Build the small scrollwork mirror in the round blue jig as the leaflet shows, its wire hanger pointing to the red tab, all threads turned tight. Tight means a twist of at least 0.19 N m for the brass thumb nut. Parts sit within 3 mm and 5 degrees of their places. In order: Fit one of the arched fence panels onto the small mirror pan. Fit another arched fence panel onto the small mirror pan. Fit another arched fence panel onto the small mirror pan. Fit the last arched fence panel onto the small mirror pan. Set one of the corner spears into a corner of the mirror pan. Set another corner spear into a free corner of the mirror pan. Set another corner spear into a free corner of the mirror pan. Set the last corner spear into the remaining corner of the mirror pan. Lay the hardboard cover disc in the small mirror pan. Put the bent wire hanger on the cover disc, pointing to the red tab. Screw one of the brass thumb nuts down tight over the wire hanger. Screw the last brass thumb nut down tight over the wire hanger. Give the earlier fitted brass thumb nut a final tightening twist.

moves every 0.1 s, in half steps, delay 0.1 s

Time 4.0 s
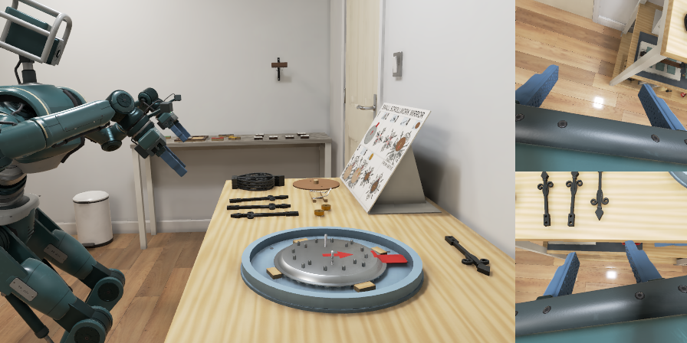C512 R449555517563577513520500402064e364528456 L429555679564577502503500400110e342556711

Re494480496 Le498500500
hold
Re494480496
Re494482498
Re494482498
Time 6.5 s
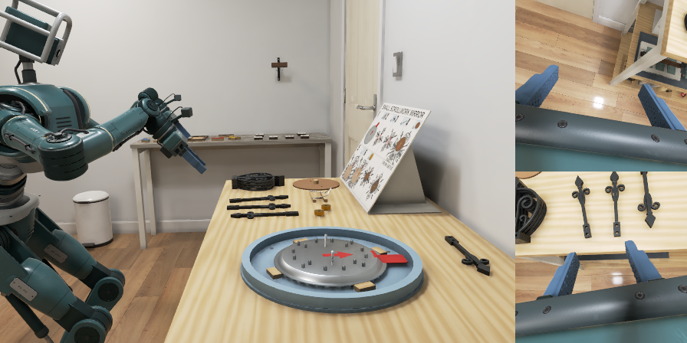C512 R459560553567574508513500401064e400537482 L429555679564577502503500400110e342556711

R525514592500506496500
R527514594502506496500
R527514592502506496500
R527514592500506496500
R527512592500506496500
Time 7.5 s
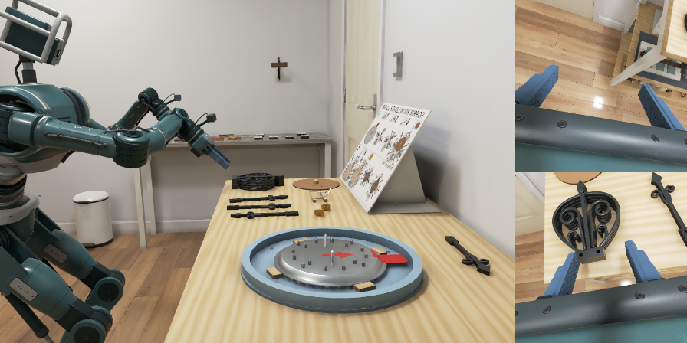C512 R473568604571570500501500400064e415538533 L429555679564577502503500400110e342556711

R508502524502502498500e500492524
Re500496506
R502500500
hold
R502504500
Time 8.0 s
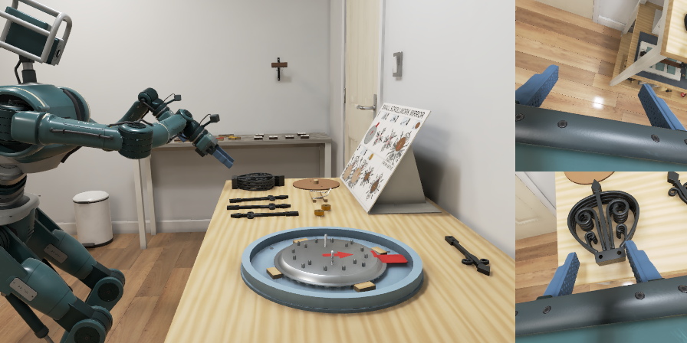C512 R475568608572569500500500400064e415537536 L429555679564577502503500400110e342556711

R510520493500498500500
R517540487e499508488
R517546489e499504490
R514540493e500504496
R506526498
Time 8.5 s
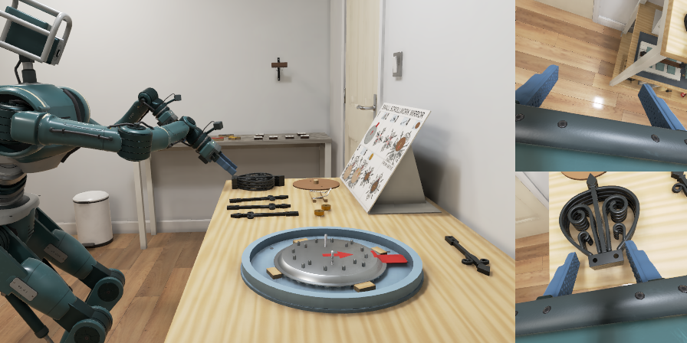C512 R478576606572569500500500400064e415538534 L429555679564577502503500400110e342556711

R502512498
hold
hold
R500500500500498500460
R500500500500498500460
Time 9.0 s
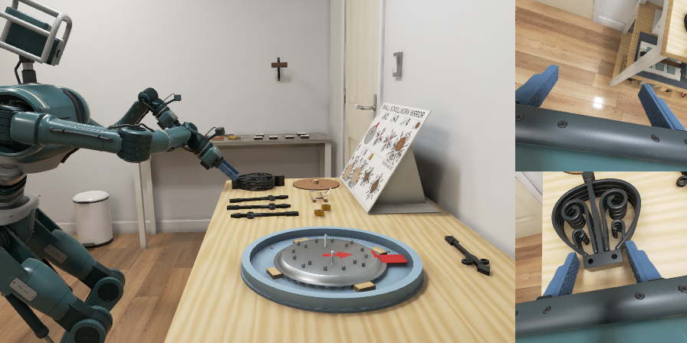C512 R479579606572569501501500400064e415539534 L429555679564577502503499400110e342556711

R500500500500500500460
R500500502500500500460
R500500502500500500490
R500500500500500500490
R500500500500500500490
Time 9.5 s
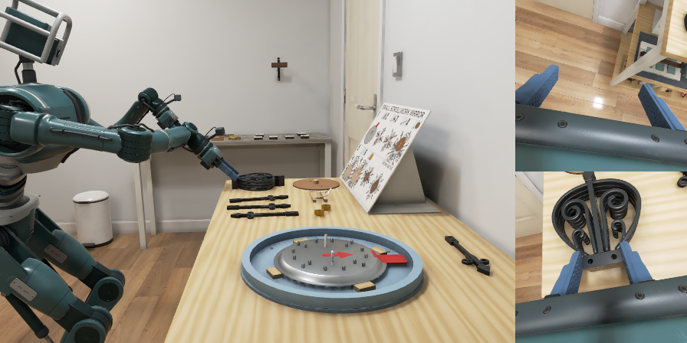C512 R479579606572569501501500400051e415539534 L429555679564577502503499400110e342556711

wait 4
R498474500500498500500
R498450502500494500500
R494444506500482500500
R493452511500468500500
R491472513500462500500
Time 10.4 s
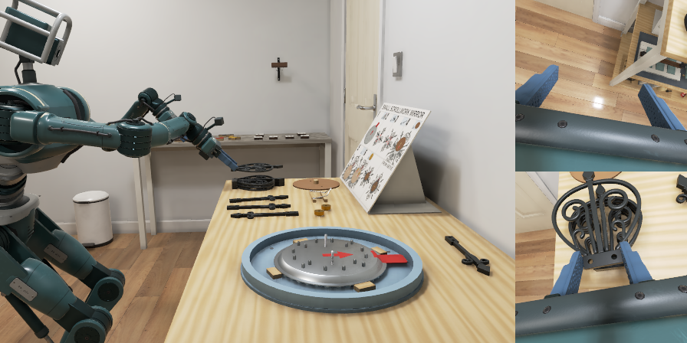C512 R477568607571569511515500401051e416534530 L429555680564577502503499400110e342556711

R489488515500462500500
R489498515500462500500
R489500513500462500500
R489502511500464500500
R487500513500462500500
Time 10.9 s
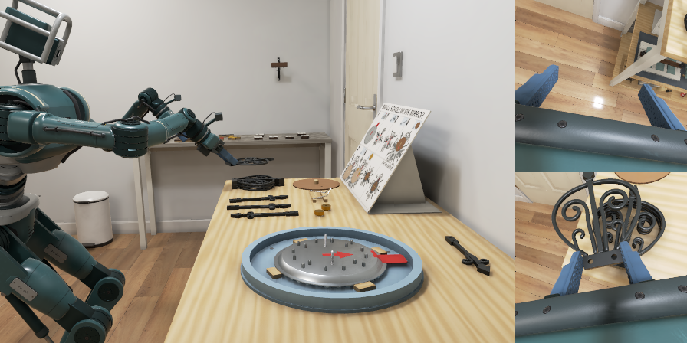C512 R474567611563569535548500413051e416534521 L429555679564577502503499400110e342556711

R487500513500462500500
R487500511500462500500
R487500511500462500500
R487500511502462500500
R485500511500462502500
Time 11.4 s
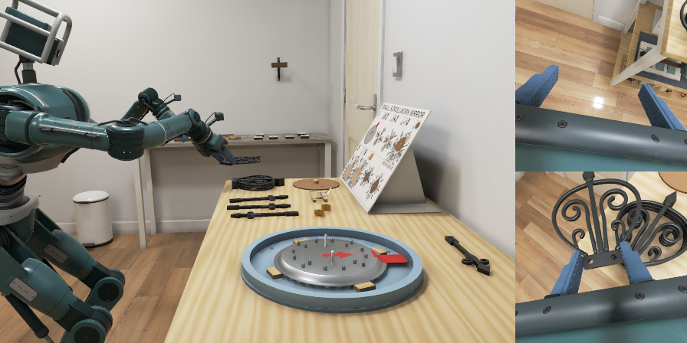C512 R471567614546569555577500436051e415534515 L429555679564577502503499400110e342556711

R485500509500462500500
R485498509500462500500
R485502509500464500500
R485502511500462500500
R485502509500462500500
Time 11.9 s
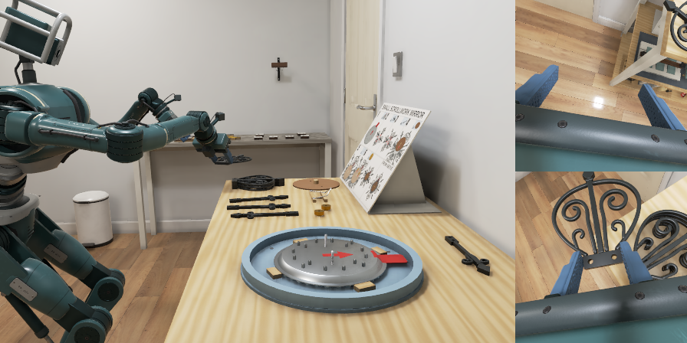C512 R466567617521569569595501470051e415536515 L429555679564577502503499400110e342556711

R482500507500462500500
R482500507500462500500
R484500507500462500500
R484502507500464500500
R486500505500472500500
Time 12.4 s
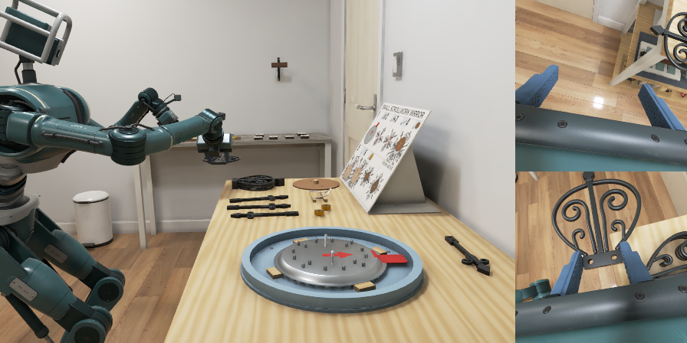C512 R462567619498569572600501502051e415538522 L429555679564577502503500400110e342556711

R490500503500480500500
R496498500500488500500
hold
R500500500
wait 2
B501499500
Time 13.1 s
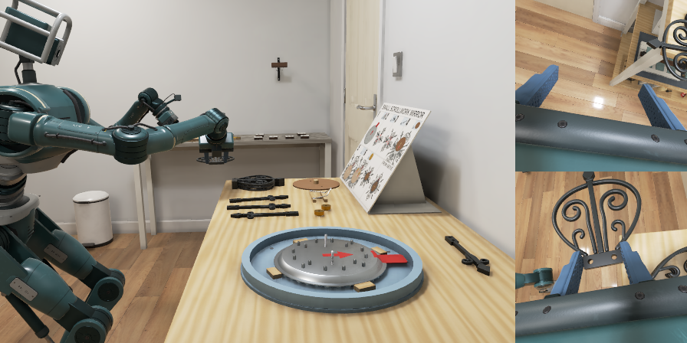C512 R461567620491569572599501512051e415538525 L429555679564577502503499400110e342556711

B501497499
B502494499
B504491499
B505489499
B506487498
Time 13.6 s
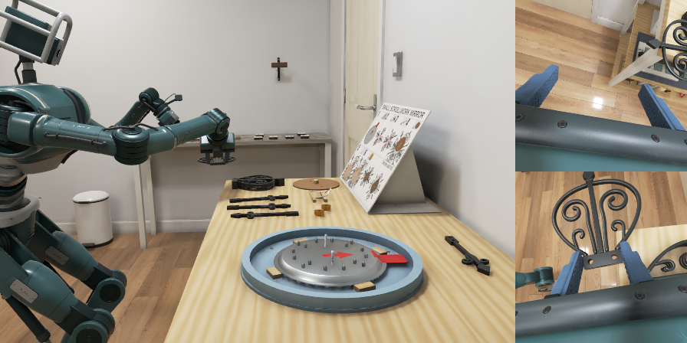C512 R463567616491569572599501511051e417538521 L432555676564577501503499400110e344556707

B506484497
B507482497
B508480497
B510478497
B511475497
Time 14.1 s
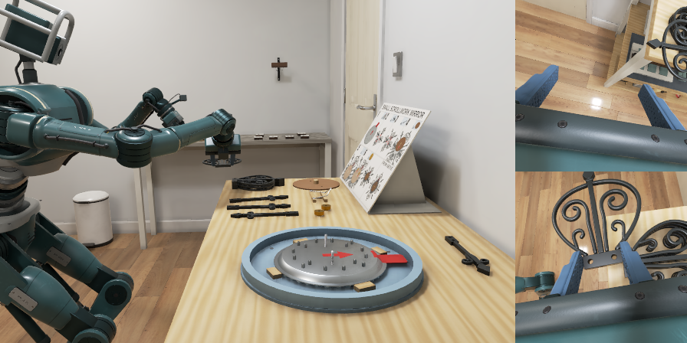C512 R468567604492569572599501510051e422538510 L438555665564577501502499400110e351556697

B511473496
B511472495
B512471495
B514469496
B514467496
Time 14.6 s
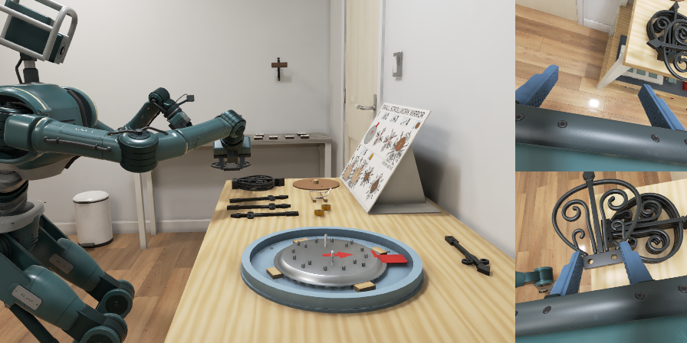C512 R477567587493569572600501508051e429538494 L448555648564577500500499400110e361556682

B514465495
B514465494
B515464494
B516462494
B516461495
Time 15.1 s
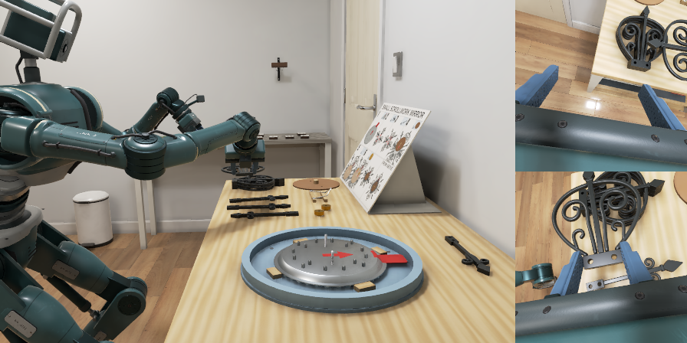C512 R488567565495569572600501506051e437538473 L459555627564577498498499400110e374556662

B516462495
B517461494
B517460494
B517460494
B516460494
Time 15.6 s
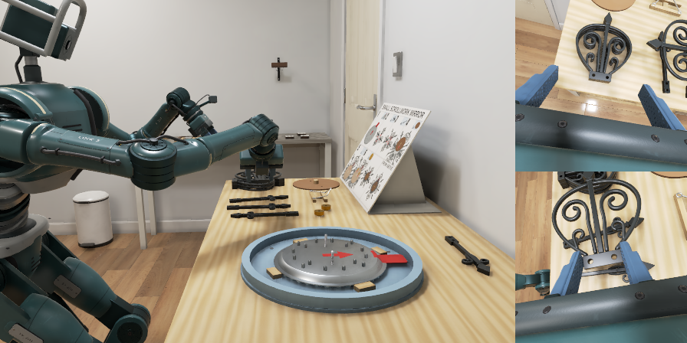C512 R499567541496569572600501504051e446538450 L472555603564577497496500400110e387556641

B516460494
B516461494
B517461494
B516461494
B516462494
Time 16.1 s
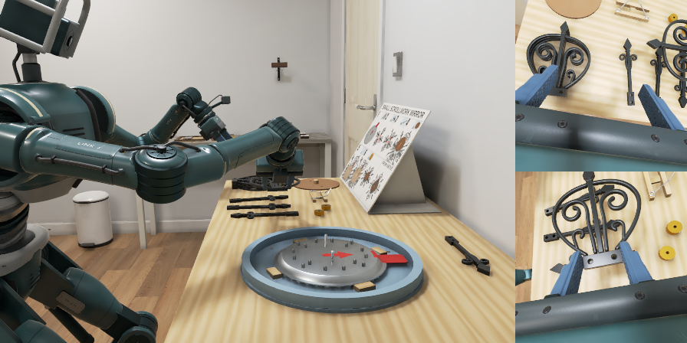C512 R509567516498569572600501502051e455538426 L483555579564577495493499400110e400556618

B515463495
B515464495
B515466495
B514467495
B513468495
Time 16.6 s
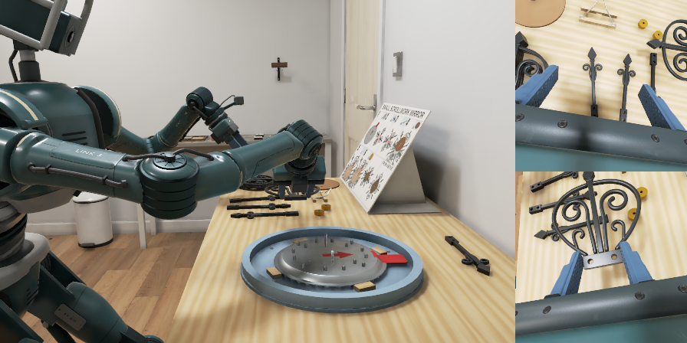C512 R518567494499569572600501500051e462538405 L494555558564577494491499400110e411556599

B512470495
B512472496
B512473496
B511475496
B509477496
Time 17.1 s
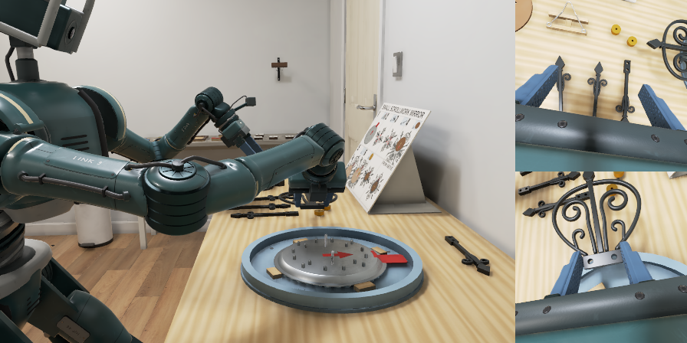C512 R525567476501569572600501498051e467538388 L501555540564577493490500401110e419556583

B508479497
B508481498
B507484498
B506487498
B505489498
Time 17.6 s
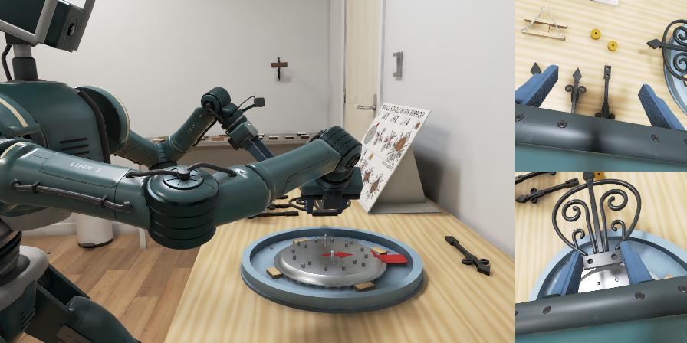C512 R529567465501569572600501497051e470538378 L506555529564577492489500401110e424556572

B504491498
B503493499
B502495500
hold
hold
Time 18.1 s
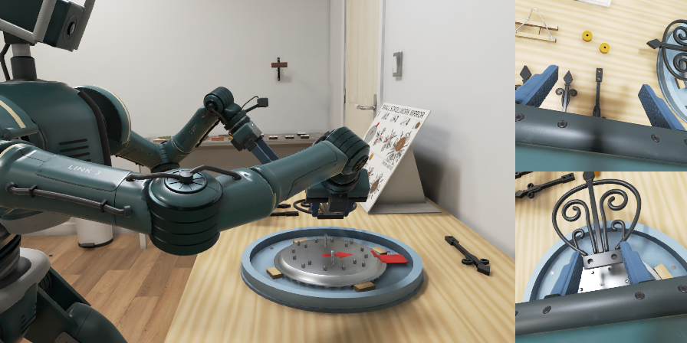C512 R530567461502569572600501497051e471538374 L507555525564577492489500401110e426556569

hold
hold
hold
R492512497
R483524491502498500500
R485532491
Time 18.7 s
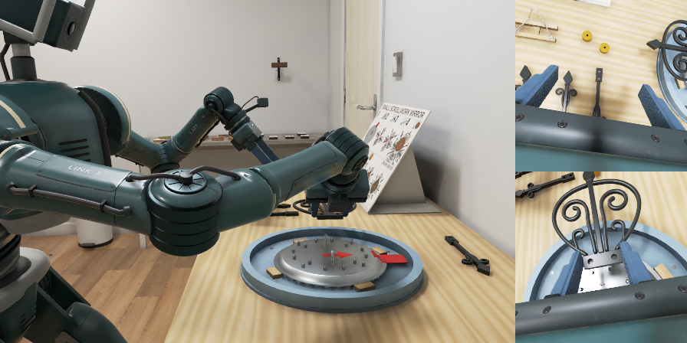C512 R529569461501569572600501497051e470540372 L507555526564577492489499401110e426556569

R490534495
R494534498
R498532500
R500526500
R500520500
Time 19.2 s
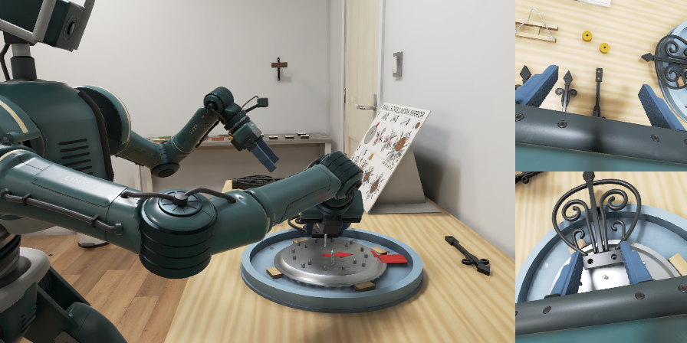C512 R527577460501569573600501498051e469544371 L507555525564577492489499401110e426556569

R500510500
hold
R500502500
hold
R500502500500500500510
R500502500500500500508
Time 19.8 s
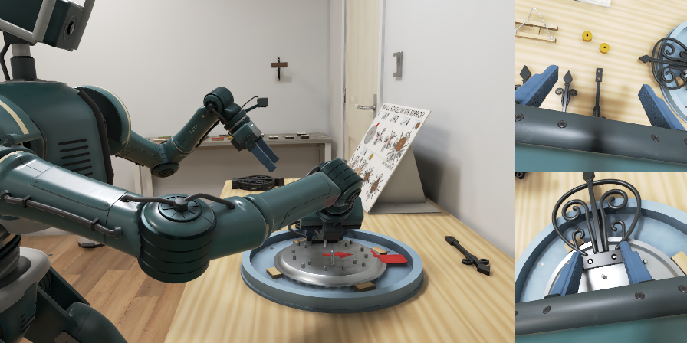C512 R527579460501569573600501498052e469545371 L507555525564577492489499401110e426556569

hold
hold
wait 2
Le495484510
Le486456525
Le478436534
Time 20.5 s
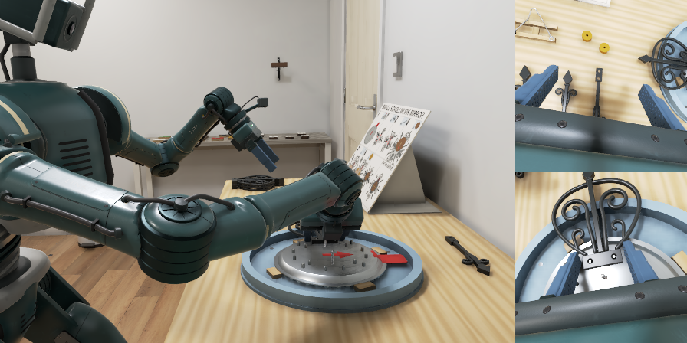C512 R527580460501569573600501498059e469545371 L508555525564577492489500401110e424552571

Le478432532
Le482436525
Le485442519
Le487450515
Le489456511
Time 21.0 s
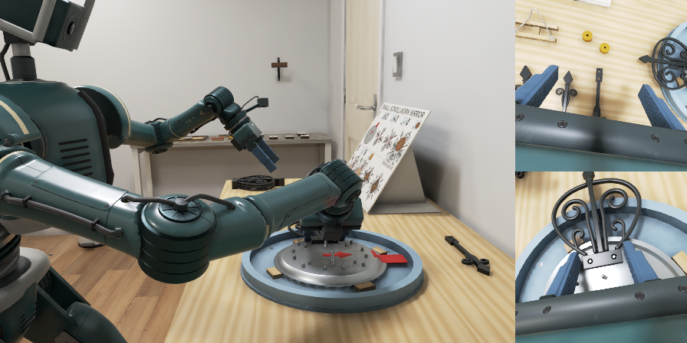C512 R527579460501569573600501498059e469545371 L507555525564577493489500401110e420536578

Le492464507
Le492466507
Le494472504
Le494478504
Le498478502
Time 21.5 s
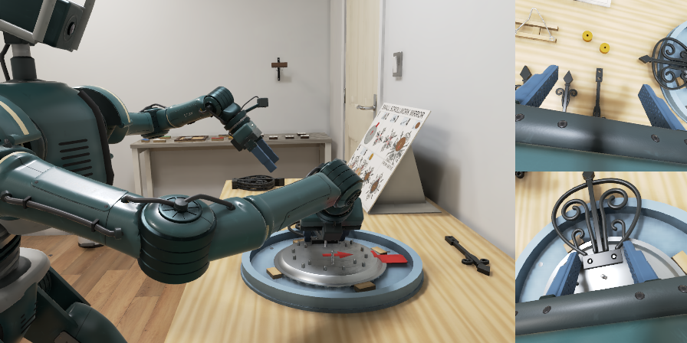C512 R527579460501569573600501498059e469545371 L507555525564577492489500401110e418528579

hold
Le498486502
Re500500500 Le496482502
hold
Re500502500 L500500500e498486500
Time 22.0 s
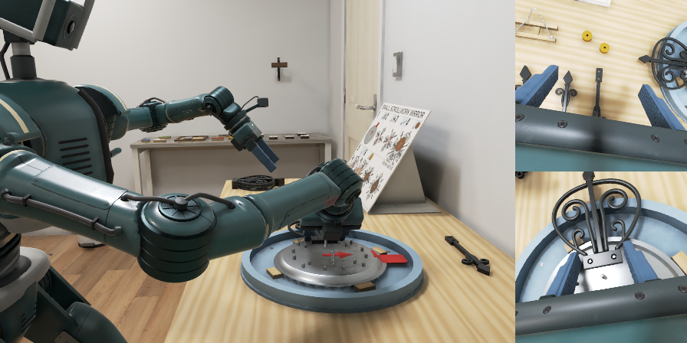C512 R527580460501569573600501498059e469545371 L507555525564577492488500401110e417524580

Le498484500
hold
Re500500498 Le498488500
hold
hold
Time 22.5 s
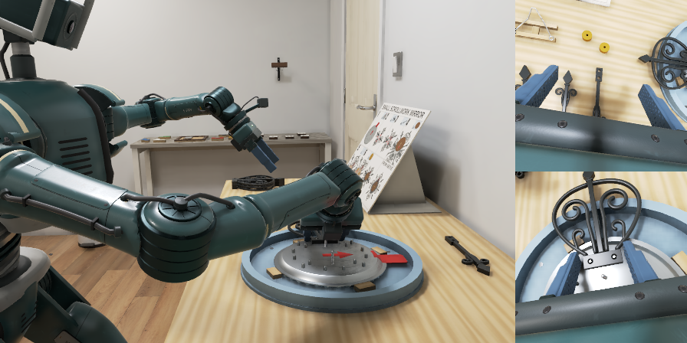C512 R527580460501569573600501498059e469545371 L508555525564577492488500401110e417520580

hold
hold
R500496500 L498502502500500500460
R500476500 L491504521500498500460
R500452496500502500500 L481506541500498500460
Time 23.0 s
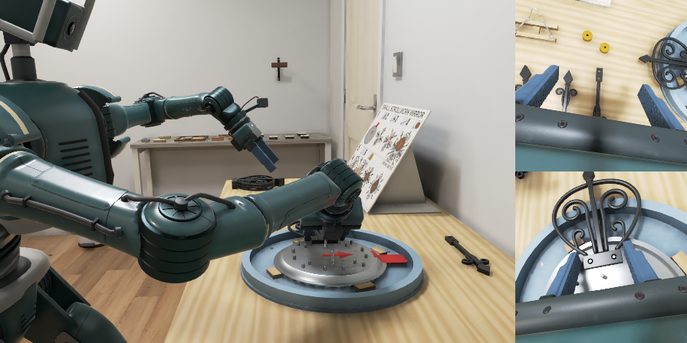C512 R527577460501568573600501498059e469544371 L507555527564577493489500401099e415521580

R494440472498512500500 L471510566500498500464
R488444445498524500500 L464512583500496500500
R485460425498534500500 L460514591500496500500
R482476419498536500500 L460514591500496500500
R482486415498536502500 L461516593500496500500
